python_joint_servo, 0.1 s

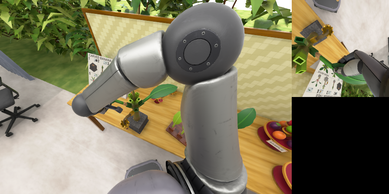R joints 150 -3 53 113 104 48 148, 442 64 351, 79 -45 -41, -11 56 -82, 2, tips 13 32 105, 17 47 105, 3 46 106, -10 45 103. Torso joints 838. Base. Camera 122 -21 744, 59 -18 -79, -29 -96 0
arm.servo_j([2.614, -0.058, 0.918, 1.972, 1.814, 0.831, 2.576])
arm.gripper.move(0.002)
arm.move_thumb(0.013, 0.032, 0.105)
arm.move_index(0.017, 0.047, 0.105)
arm.move_middle(0.003, 0.046, 0.106)
arm.move_ring(-0.010, 0.045, 0.103)
torso.move(0.838)
base.move(0.000, 0.000, 0.000)

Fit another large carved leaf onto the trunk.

arm.servo_j([2.618, -0.035, 0.891, 2.016, 1.779, 0.794, 2.607])
arm.gripper.move(0.000)
arm.move_thumb(0.014, 0.053, 0.097)
arm.move_index(0.017, 0.037, 0.101)
arm.move_middle(0.004, 0.039, 0.103)
arm.move_ring(-0.010, 0.043, 0.102)
